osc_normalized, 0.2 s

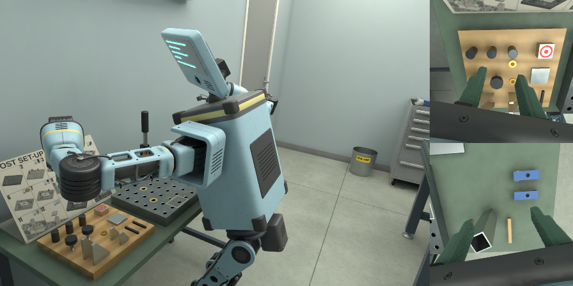R 344 -438 210, 14 1 -99, 13 -99 1, 82. L 440 402 185, 0 0 -100, -28 -96 0, 42. Base. Camera -402 1018 719, 40 -85 -35, -89 -45 6

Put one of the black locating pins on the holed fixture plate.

[0.000, 0.000, 0.000, 0.000, 0.000, 0.000, -0.48, -0.015, -0.060, -0.244, 0.002, 0.001, -0.159, 0.23, 0.000, 0.000, 0.000]
